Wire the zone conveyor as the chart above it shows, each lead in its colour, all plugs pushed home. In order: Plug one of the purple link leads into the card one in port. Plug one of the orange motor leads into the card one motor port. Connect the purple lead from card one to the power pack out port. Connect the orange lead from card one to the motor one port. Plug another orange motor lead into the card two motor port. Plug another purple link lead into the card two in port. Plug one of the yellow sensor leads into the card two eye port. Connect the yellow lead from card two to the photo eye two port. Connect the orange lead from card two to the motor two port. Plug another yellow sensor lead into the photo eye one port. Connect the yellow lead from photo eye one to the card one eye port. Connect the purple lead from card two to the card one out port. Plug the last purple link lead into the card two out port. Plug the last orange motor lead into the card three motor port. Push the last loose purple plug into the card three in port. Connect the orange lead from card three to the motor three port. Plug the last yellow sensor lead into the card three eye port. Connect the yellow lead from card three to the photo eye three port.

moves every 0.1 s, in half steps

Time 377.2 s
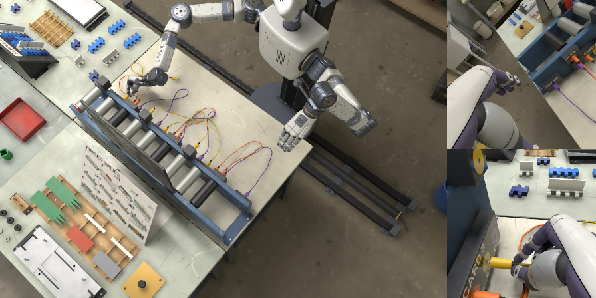C567 R365958515453580462437500578000t513539625i516555626m506544572r490540564l479539557e432907588 L547867416500600500576500565096t515512623i521394624m504394625r487393622l472396602e618882434

R489500478500514500500t504513496i503485495m500500497r500500497
R487502476498512500500m500500497r500500497l500500498
R487500474498508502500m500500497r500500497l500500498
R486500470498504502500
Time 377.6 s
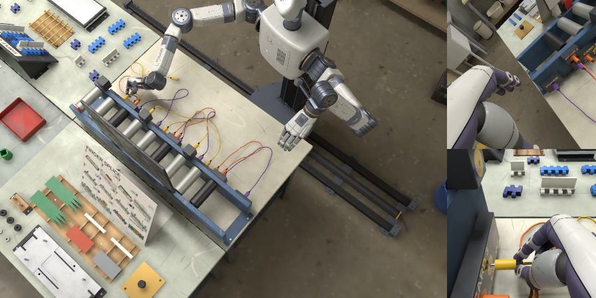C567 R364958514450580468445500584000t508542623i517557627m506544568r490540560l479540555e433907582 L548866417500600500576500565096t515512623i521394624m504394625r487393622l472396602e618882434

R485502472i502482494m500500497r500501497l500501498
R487502474498498502500
Rm500500497l500501498
hold
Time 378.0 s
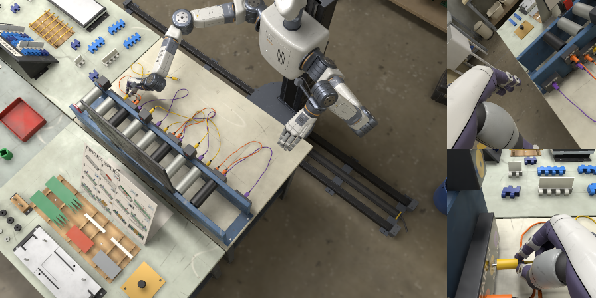C567 R364957513449580469448500585000t507544623i515560627m506544564r490541557l478541552e434907580 L548866417500600500576500565096t515512623i521394624m504394625r487393622l472396602e618882434

Ri504479493m500501498r499501499l500501499
R489504474498498502500
R491502473
R491502473498498502500r500502499
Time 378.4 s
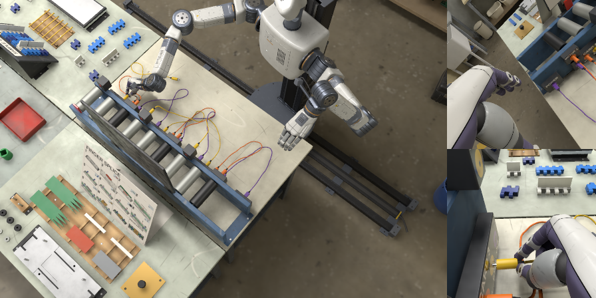C567 R364957513449581470449499586000t508544622i516560628m506545562r490542556l478542551e434907579 L548866417500600500576500565096t515512623i521394624m504394625r487393622l472396602e618882434

R491502473
R491500473
R492500471
hold
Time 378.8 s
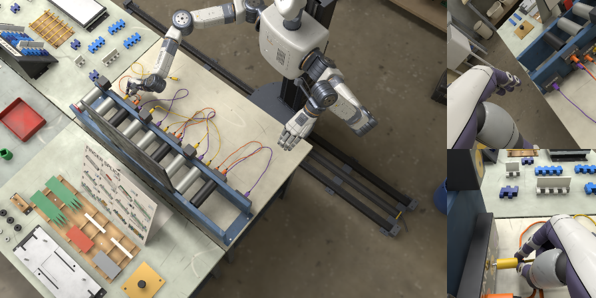C567 R364957513448581471450499587000t508546622i516561628m506545562r490543556l478542551e434907578 L548866417500600500576500565096t515512623i521394624m504394625r487393622l472396602e618882434

R491502473
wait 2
R493502473
R494502471
R494502471
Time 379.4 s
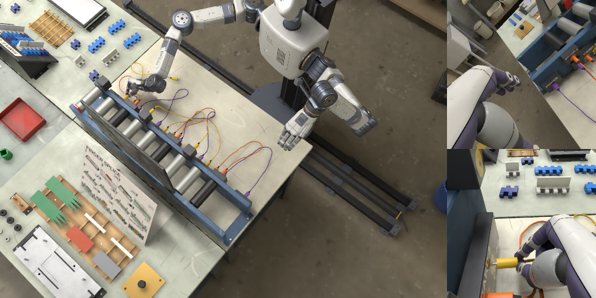C567 R364957513448580471450499587000t508546622i516561628m506545562r490543556l478542551e434907578 L548866417500600500576500565096t515512623i521394624m504394625r487393622l472396602e618882434

R496504471
R496504471
hold
R493504473
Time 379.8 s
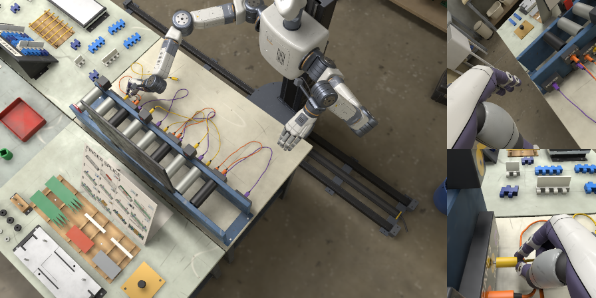C567 R364957512448580471450499587000t509546622i516562628m506545562r490543556l478542551e434907578 L548866417500600500576500565096t515512623i521394624m504394625r487393622l472396602e618882434

hold
hold
R493502473
R493500473
hold
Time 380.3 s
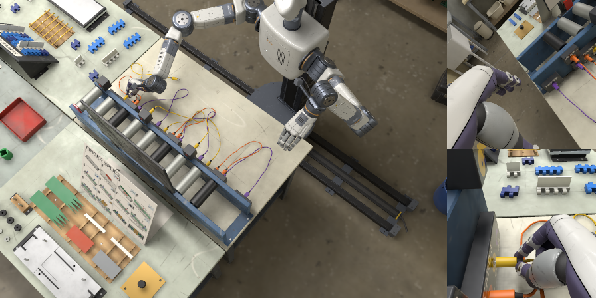C567 R364957512448580471450499587000t510546622i516561628m506545562r490543556l478542551e434907578 L548866417500600500576500565096t515512623i521394624m504394625r487393622l472396602e618882434

R493500473
R497504477
R497506477
R495510477
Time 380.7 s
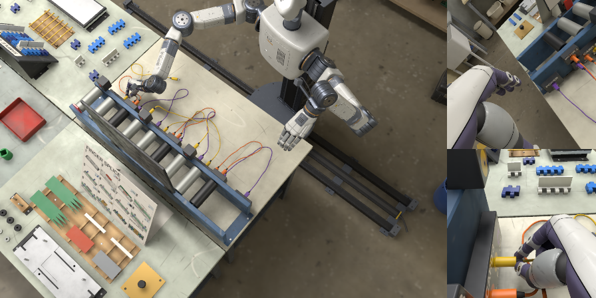C567 R364957511448580470450499586000t511545623i517561628m506545562r490543556l478542551e434907577 L548866417500600500576500565096t515512623i521394624m504394625r487393622l472396602e618882434

R495512479
R493510479
R490508481
R493506479
R493504479
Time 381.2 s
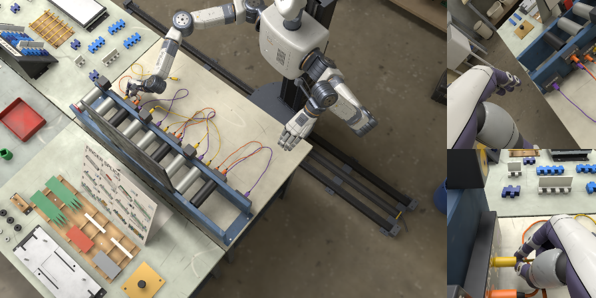C567 R364957511448580470450499586000t511545623i517561628m506545562r490543556l478542551e434908577 L548866417500600500576500565096t515512623i521394624m504394625r487393622l472396602e618882434

hold
hold
R497502490500498500500t505504499i502480494m500500501r500500501
R500502498500500500500t505493501i500492497m500499505r500500503l500500502
R500502500500500500500t504481502i499507498m500498510r500498507l501497505
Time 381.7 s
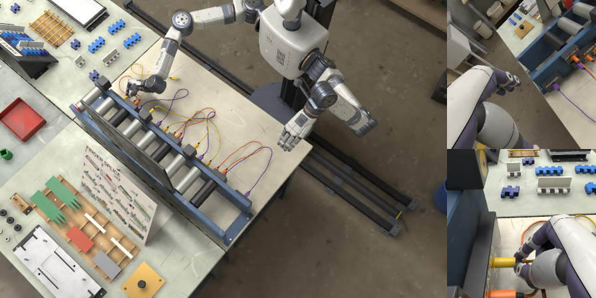C567 R364957512448580471450499587000t511543623i516559627m506545564r490543557l478542551e434907578 L547867416500600500576500566096t515512623i521394624m504394625r487393622l472396602e618882434

R500500498t504479501i498516499m500500507r500497508l501497507
R504488501t503480501i499514498m500500503r500498506
R509474509500498500500t501491500i500507499m500500502r500499503l500500504
R519464521500490500500t500498500i500500499m500499503r500500502l500500502
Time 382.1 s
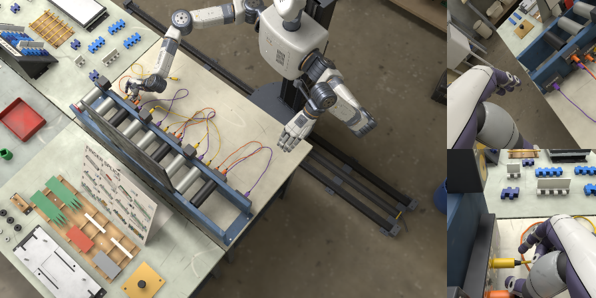C567 R365955512448580471450499586022t515521624i515573625m506544571r490540565l479539558e434906580 L547867416500600500576500566096t515512623i521394624m504394625r487393622l472396602e618882434

R529462528500480500500i500499500m500500503
R534468531500470500500
R537482529498464500500
R535488527498462500500
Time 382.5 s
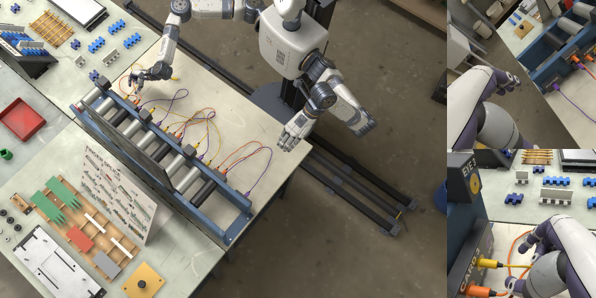C567 R372948518455580460433499574022t515521624i515573625m506544574r490540566l478539560e432902597 L547867416500600500576500565096t515512623i521394624m504394625r487393622l472396602e618882434

R535490527500462498500
R535488527500462498500
R535488527498462500500
R533492526498460500500
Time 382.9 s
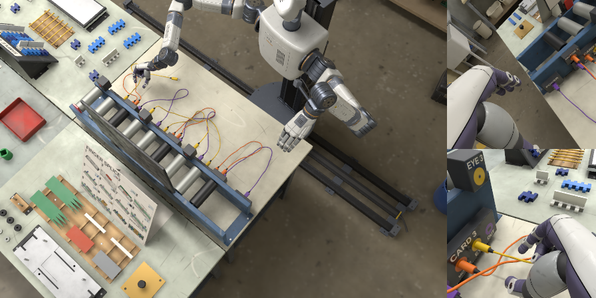C567 R379946522466580451417500556022t515521624i515573625m506544574r490540566l478539560e434901615 L547867416500600500576500565096t515512623i521394624m504394625r487393622l472396602e618882434

R533496524498460500500
R531500524500462500500
R531504524500462500500
R531508524500462498500
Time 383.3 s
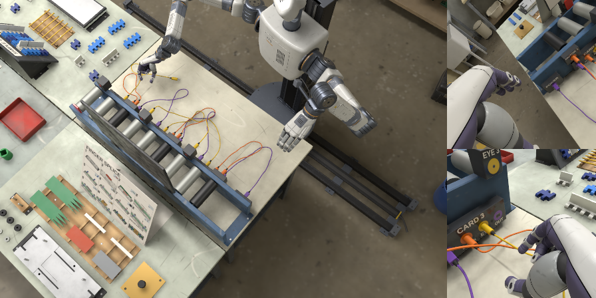C567 R388945528484580442404499526022t515521624i515573625m506544574r490540566l478539560e439903630 L547867416500600500576500565096t515512623i521394624m504394625r487393622l472396602e618882434

R531512524500462498500
R531512524498462500500
R531512524498462500500
R531510524500462500500
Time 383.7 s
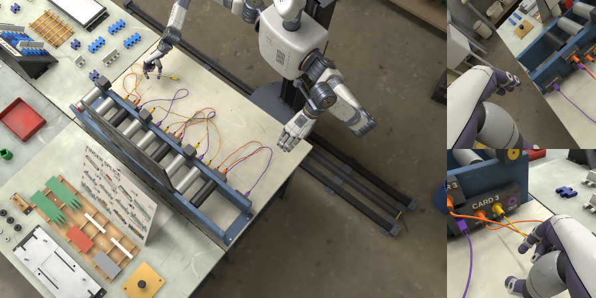C567 R395948533501580440400500499022t515521624i515573625m506544574r490540566l478539560e445905642 L547867416500600500576500565096t515512623i521394624m504394625r487393622l472396602e618882434

R531510522500460500500
R531512522500460498500
R531512524500462498500
R531512522500462500500
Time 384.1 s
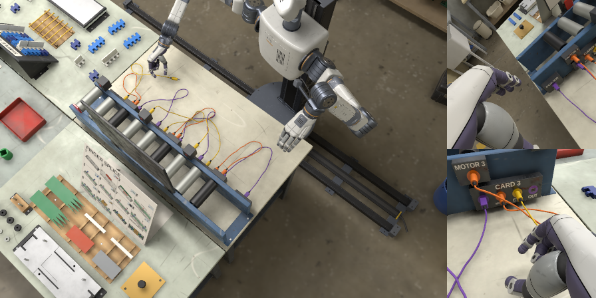C567 R403950538519580443405501470022t515521624i515573625m506544574r490540566l478539560e451906650 L547867416500600500576500565096t515512623i521394624m504394625r487393622l472396602e618882434

R529512522500462500500
R529512522500462500500
R530512520500462500500
R526528516500462500500
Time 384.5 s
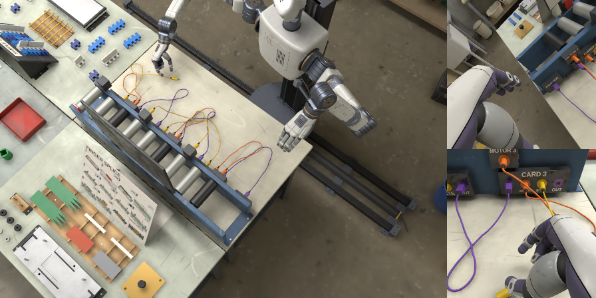C567 R410953543533580450416501445022t515521624i515573625m506544574r490540566l478539560e454907653 L547867416500600500576500565096t515512623i521394624m504394625r487393622l472396602e618882434

R521542511500466500500
R514544504500474500500
R508536501500484500500
R502520500
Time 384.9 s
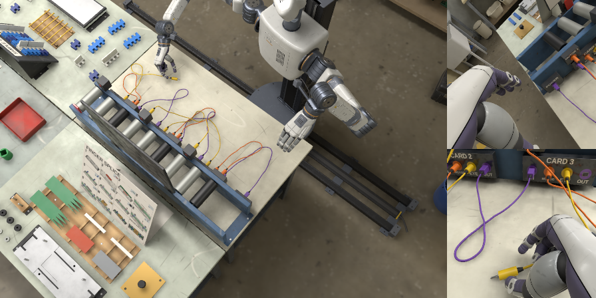C567 R413961545542580457428501430022t515521624i515573625m506544574r490540566l478539560e453908652 L547867416500600500576500565096t515512623i521394624m504394625r487393622l472396602e618882434

hold
hold
hold
R507502495
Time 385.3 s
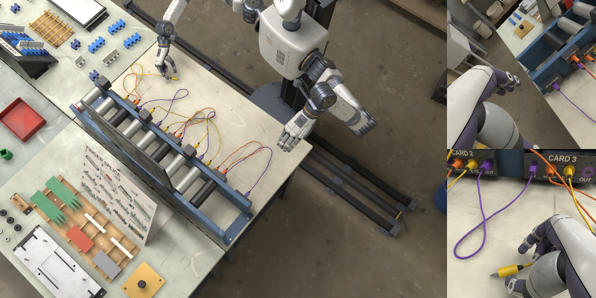C567 R413962545543580457429501430022t515521624i515573625m506544574r490540566l478539560e452908651 L547867416500600500576500565096t515512623i521394624m504394625r487393622l472396602e618882434

R513508492498502500500
R513518492
R509526495500502500500
R504526499
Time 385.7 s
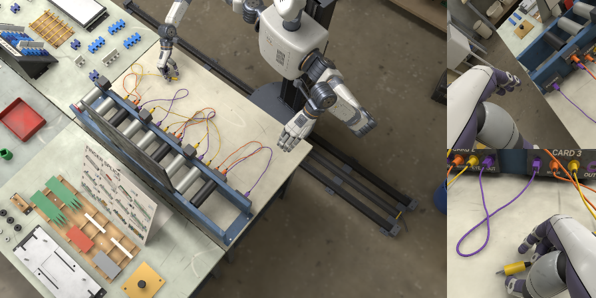C567 R416966543542580456428500431022t515521624i515573625m506544574r490540566l478539560e452909651 L547867416500600500576500565096t515512623i521394624m504394625r487393622l472396602e618882434

R500522500
R500512500
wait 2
Rt498500500
Rt499503500i500498500
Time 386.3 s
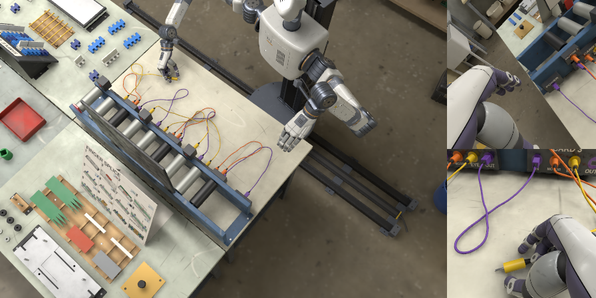C567 R416968543542579456428500431022t516521624i515573625m506544574r490540566l478539560e452909651 L547867416500600500576500565096t515512623i521394624m504394625r487393622l472396602e618882434

R500504500t499508499i500493499m500500498r500500498l500501498
R500502500t500512498i501489498m500500497r500500497l501500497
Rt499512497i501490498m500500497r500500497l501501497
Rt499509498i501493499m500500497r500500497l501501497
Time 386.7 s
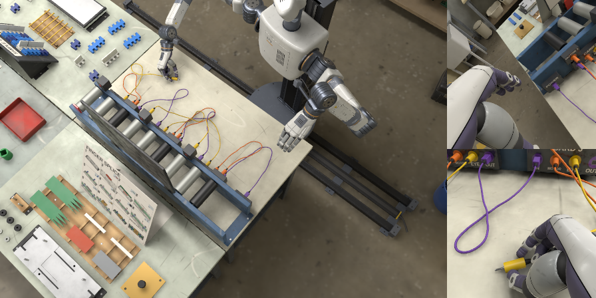C567 R416968543542580456428500431009t517530623i516564624m507544572r490540564l479539557e452909651 L547867416500600500576500565096t515512623i521394624m504394625r487393622l472396602e618882434

R500500500498500500500t499504500i500497500m500500497r500500497
Rt499499501i499500501m500500497r500500497l500500498
Rm500500497r500501497l500500498
R500502500t499500500i500499500m500500497
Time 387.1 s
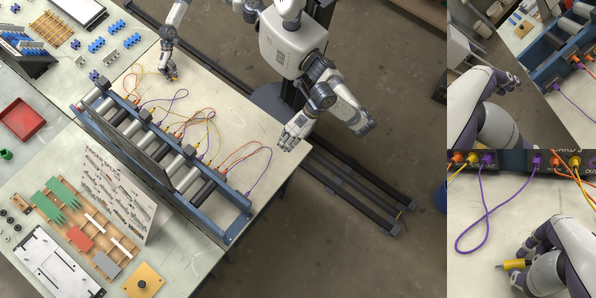C567 R416968543542579456428500431005t516533623i516563624m507544568r490540560l479540555e452909651 L547867416500600500576500565096t515512623i521394624m504394625r487393622l472396602e618882434

Rt500501500i500498500m500500499
Rt500502500i500497500
Rt500503499i501496499r500501500
Rt500504499i501495498m500501499r500501499l500501499
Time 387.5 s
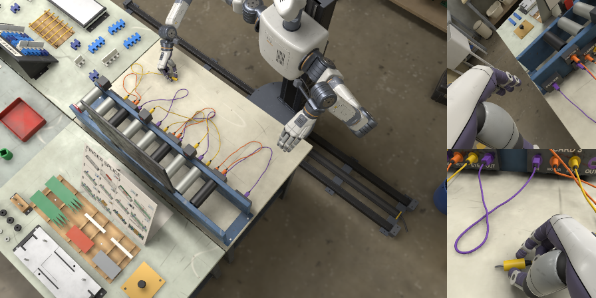C567 R416968543542579456428500431005t516533623i516562625m507544566r490541559l479540553e452909651 L547867416500600500576500565096t515512623i521394624m504394625r487393622l472396602e618882434

Rt500505499i501494498m500501498
Rt500507498i501493498m500501498r499501498l500501498
Rt500510498i501491498m500500498
R500500498500504500500t500510497i501490497
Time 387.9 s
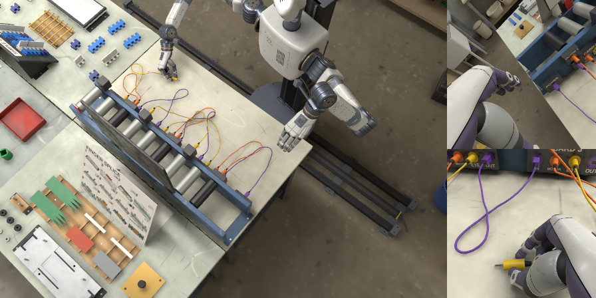C567 R416968543542579456428500431004t516534623i516561624m507545564r490542557l478542552e452909651 L547867416500600500576500565096t515512623i521394624m504394625r487393622l472396602e618882434

R498498498500510500500t500511497m500500499r500501499
R495498495502520500500t500509497i501491497
R495498493502528500500t499505499i500496499
R495496491500534500500t499503499i500497499
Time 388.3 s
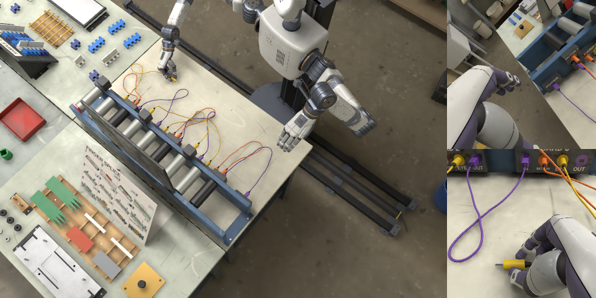C567 R415968542536580451419501441003t516534623i516560624m507545563r490543556l478542551e453909652 L547867416500600500576500565096t515512623i521394624m504394625r487393622l472396602e618882434

R495496491498536500500m500500501r500499501l500500501
R493498491500538500500t500504499
R493502491500538500500
R491502491500536500500
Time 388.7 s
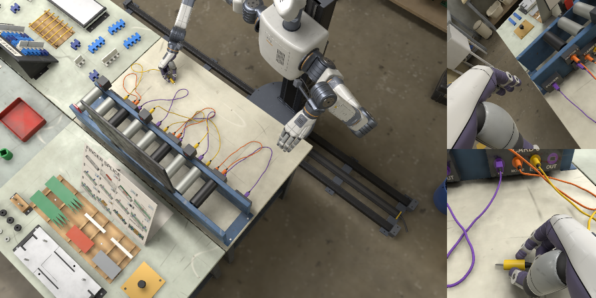C567 R413967540522579443406501465004t515534624i516561624m507545564r490542557l478542552e453909652 L547867416500600500576500565096t515512623i521394624m504394625r487393622l472396602e618882434

R493502493500532500500
R495502493500524502500e489496489 Le498500500
R497502496500516502500
R496500497500508500500t500505499m500500501r500500501
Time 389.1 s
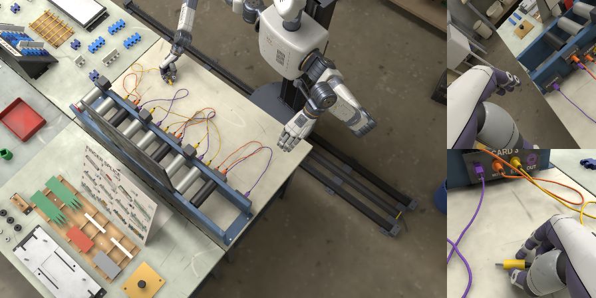C567 R412968539511579440402500481004t515534624i516560624m507545564r490542557l478542552e451909650 L547867416500600500576500565096t515512623i521394624m504394625r487393622l472396602e618882434

Rt500504499
hold
hold
R500502500t500502500i500498500
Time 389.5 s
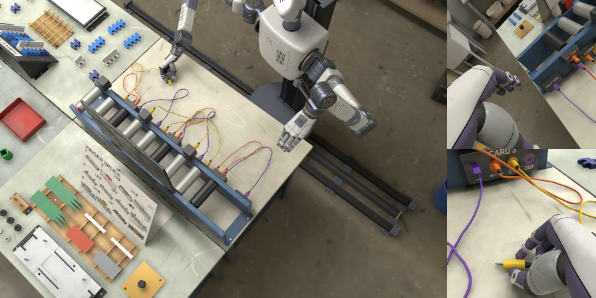C567 R412968539510579440401500483004t515534624i516561624m507545565r490542558l478542552e451909650 L547867416500600500576500565096t515512623i521394624m504394625r487393622l472396602e618882434

Rt500501500i500499500
Rt500498500i500502500
Rt500496500i500504500
Rt500496500i500504500
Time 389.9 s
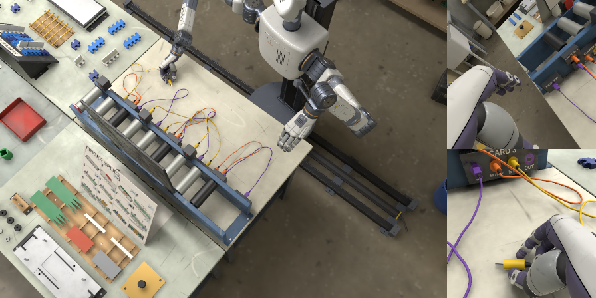C567 R412968539510579440401500483006t516533624i516563625m507545565r490542558l478542552e451909650 L547867416500600500576500565096t515512623i521394624m504394625r487393622l472396602e618882434

hold
Rt499497500
Rt499497500i500499500
R500500500
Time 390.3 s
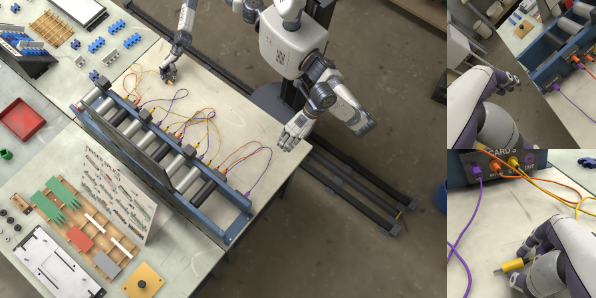C567 R412968539510579440401500483010t516530624i516565625m507545565r490542558l478542552e451909650 L547867416500600500576500565096t515512623i521394624m504394625r487393622l472396602e618882434

R500498500t499498500
R500498500500492500500
R496500499500478500500t500498500
R494502501500468500500i500502500m500500502r500498503l501498503
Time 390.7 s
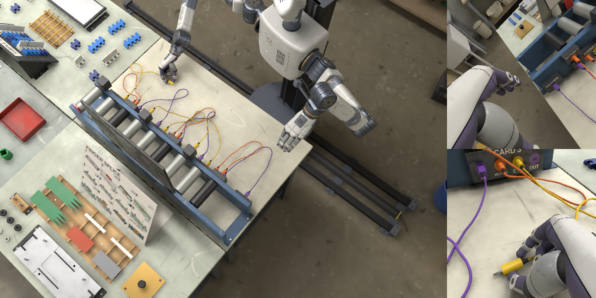C567 R412968538515580441403500476012t515528624i516565625m507545565r490542558l478542552e451909650 L547867416500600500576500565096t515512623i521394624m504394625r487393622l472396602e618882434

R494502501500466500500m500501504r500499505l500499502
R494500501500472500500t499498501r500499504
R496502501m500500502l500500502
R498504500l501499502
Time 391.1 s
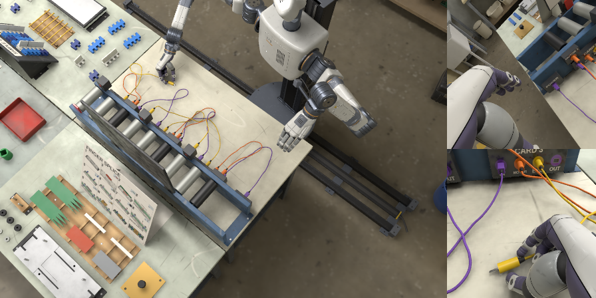C567 R411968539526579445409500458015t516526624i516567625m507545569r490540563l478540555e451908650 L547867416500600500576500565096t515512623i521394624m504394625r487393622l472396602e618882434

Rm500499501l501500502
Rt498499500l500500501
hold
Rt497500500m499499501
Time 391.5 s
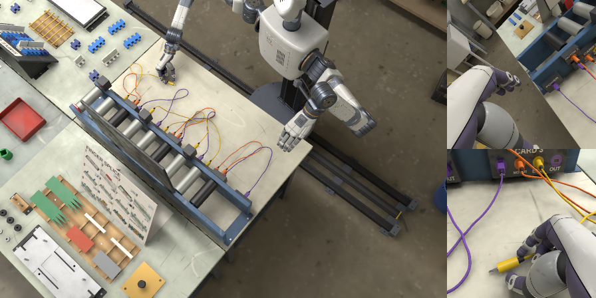C567 R411968539526579445409500458015t516526624i516567625m507544569r490540563l478540557e451908650 L547867416500600500576500565096t515512623i521394624m504394625r487393622l472396602e618882434

hold
hold
R500502500t497500500
R500500498500496500500
R497500494500484500500t497500500
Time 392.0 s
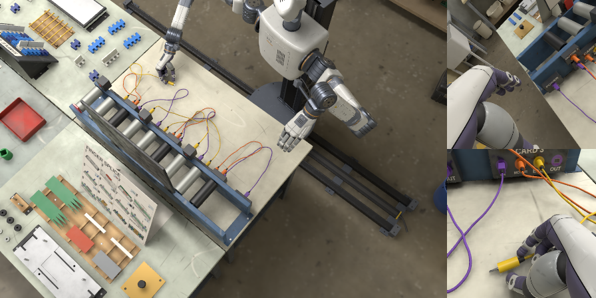C567 R411968539526579445410501457014t515526624i516567625m506543570r490540563l478540557e451908650 L547867416500600500576500565096t515512623i521394624m504394625r487393622l472396602e618882434

R495500491500470500500
R495502491500464500500
R499502492500466502500
R501500494500476502500
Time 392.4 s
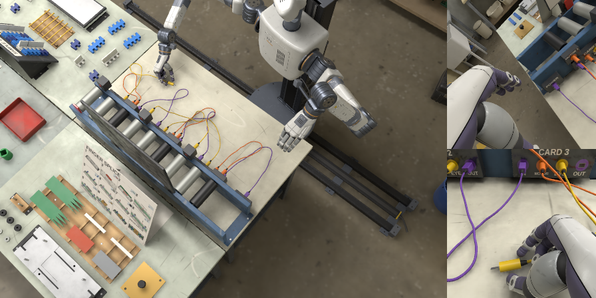C567 R411967537538580453422500438015t515525625i516567625m506543570r490540563l478540557e448908646 L547867416500600500576500565096t515512623i521394624m504394625r487393622l472396602e618882434

R500502498500484500500t498501499
R501500496500488500500
R505500493500488500500e495516493 Le500502500
R503500494500488500500t499500500e501532496
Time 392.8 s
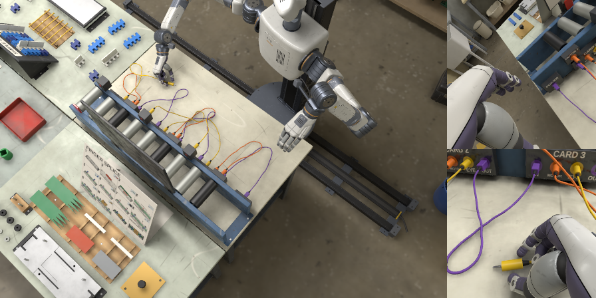C567 R411967537542580457428500431014t513526624i516567625m506543570r490540563l478540557e447910644 L547867416500600500576500565096t515512623i521394624m504394625r487393622l472396602e618882434

R500502500500490500500t501499500i499501500m500500502r500500501l501500501e504544501 Le498502500
R501500496500490502500t501499501e504548499
R501502496500490502500t502499501r500500501e505556495
R498506502r500500501e508558497
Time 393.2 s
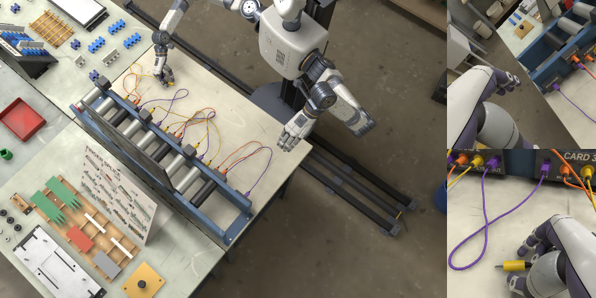C567 R411967536545580460434500425015t514526624i515568625m506543572r490540564l479540558e447920643 L547867416500600500576500565096t515512623i521394624m504394625r487393622l472396602e617882434

R497506506t501500500e508536501
hold
Rt498499500i500499501
hold
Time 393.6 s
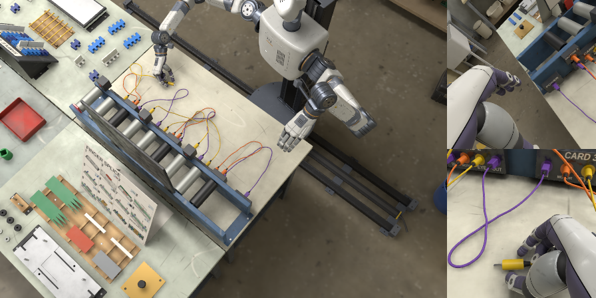C567 R411968536546580461435500424014t517526624i515568625m506543572r490540564l479540558e448925643 L547867416500600500576500565096t515512623i521394624m504394625r487393622l472396602e617882434

R501502496500498500500t498504500i500496500m500500502r500500502l500499502
R506496483500490500500i500495500e501548480
R507494481500486502500t499505500i500495500e508592467
R496502503500492500500t500505500i500495500e522606469
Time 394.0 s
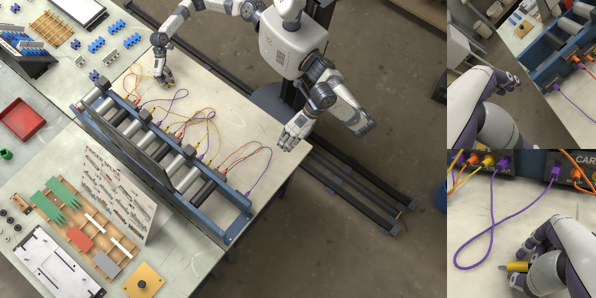C567 R412967534548580464440499420008t515530624i516563626m506543574r490540566l479539560e449934640 L547867416500600500576500565096t515512623i521394624m504394625r487393622l472396602e617882434

R490504517500500498500t500505500i500494500e522572483
R494504513t500505500i501494500e513532492
Rt499503499i500496499e504510497
Rt500509498i502490497m500500498r500500498l500500498
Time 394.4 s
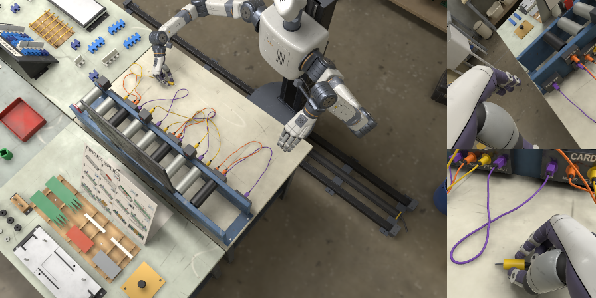C567 R411968536548580463440500420004t516533625i516560626m506543574r490540566l479539560e452944637 L547867416500600500576500565096t515512623i521394624m504394625r487393622l472396602e618882434

Rt500514496i502485495m500500497r500500497l501500497
Rt500515495i502484495m500500497r500500497
Rm500500497r500500497l501501497
Rm500500497r500500497
Rm500500497r500500497l500500498
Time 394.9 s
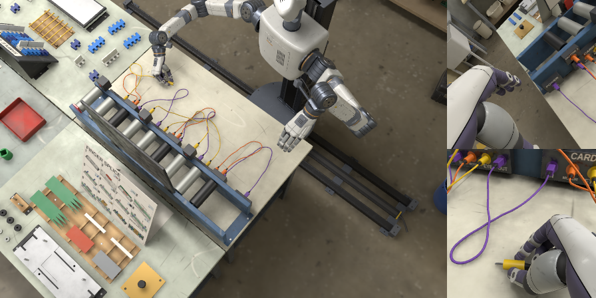C567 R411968536548580463440500420002t516534625i516558626m506544569r490540561l479540555e452944637 L547867416500600500576500565096t515512623i521394624m504394625r487393622l472396602e618882434

Rm500500497r500500497l500500498
hold
Rm500500497r500501497l500501498
Rt500517495i503484494m500500497l500501498
Rt501522492i504479491m500500497
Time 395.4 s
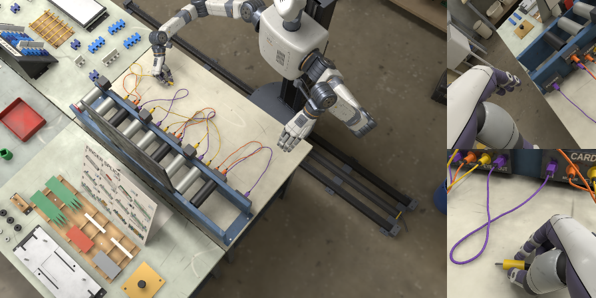C567 R411968537548580463440500420002t517534625i516558626m506544565r490541557l479541552e452944637 L547867416500600500576500565096t515512623i521394624m504394625r487393622l472396602e618882434

R500504500t501523491i504478490m500501498r499501499l500501499e502506498
Rt501523491
Rm500501499r500501499
R500500498r500501499
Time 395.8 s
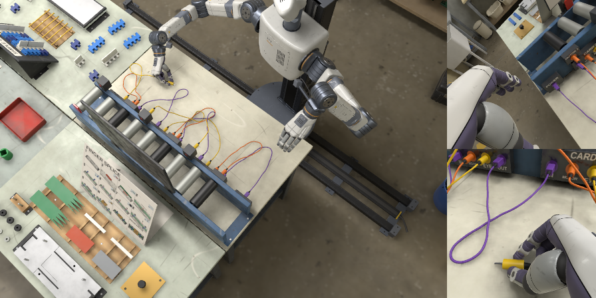C567 R411968537548579463440500420002t517534624i518558626m506545563r490542557l478541551e453945637 L547867416500600500576500565096t515512623i521394624m504394625r487393622l472396602e617882434

R500496498
R500488498500504500500
R500478500500510500500t500520493i501480492r500501499
R498464502500520500500t500514496i500487495
